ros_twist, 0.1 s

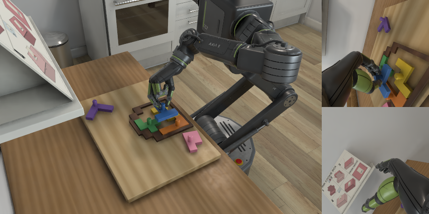R 461 48 411, 60 80 6, 80 -59 -4, 96, tips 15 -12 123, 21 106 124, 4 106 125, -13 107 122, -28 104 102. L 423 299 99, 11 48 -87, -99 15 -4, 10, tips 15 -31 124, 24 -54 125, 6 -58 125, -9 -36 64, -21 -39 57. Camera 679 983 719, -26 -71 -66, -94 34 1

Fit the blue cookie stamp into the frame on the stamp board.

right_twist: {linear: {x: 0.000, y: 0.000, z: 0.000}, angular: {x: 0.00, y: 0.00, z: 0.00}}
right_gripper: {position: 0.096}
right_thumb: {thumb_x: 0.000, thumb_y: 0.000, thumb_z: 0.000}
right_index: {index_x: 0.000, index_y: 0.000, index_z: 0.000}
right_middle: {middle_x: 0.000, middle_y: 0.000, middle_z: 0.000}
right_ring: {ring_x: 0.000, ring_y: 0.000, ring_z: 0.000}
right_little: {little_x: 0.000, little_y: 0.000, little_z: 0.000}
left_twist: {linear: {x: -0.002, y: 0.000, z: -0.030}, angular: {x: 0.03, y: 0.13, z: -0.01}}
left_gripper: {position: 0.000}
left_thumb: {thumb_x: 0.000, thumb_y: 0.000, thumb_z: 0.000}
left_index: {index_x: 0.000, index_y: 0.000, index_z: 0.000}
left_middle: {middle_x: 0.000, middle_y: 0.000, middle_z: 0.000}
left_ring: {ring_x: 0.000, ring_y: 0.000, ring_z: 0.000}
left_little: {little_x: 0.000, little_y: 0.000, little_z: 0.000}
